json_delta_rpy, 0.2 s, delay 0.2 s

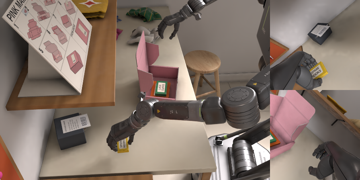R 483 -258 973, 25 8 -97, 92 30 26, 34, tips 15 22 124, 21 71 125, 4 72 125, -12 73 122, -27 74 109. L 614 389 867, 0 0 -100, -98 -19 0, 40, tips 15 -18 124, 21 -73 126, 4 -72 125, -12 -72 122, -27 -69 109. Base. Camera 441 1062 1750, 13 -74 -66, -99 -15 -2

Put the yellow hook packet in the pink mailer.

{"left": {"position": {"x": -21.6, "y": -26.9, "z": 18.4}, "rotation": {"roll": 0.0, "pitch": 0.0, "yaw": -0.6}, "grip": 0.27}}
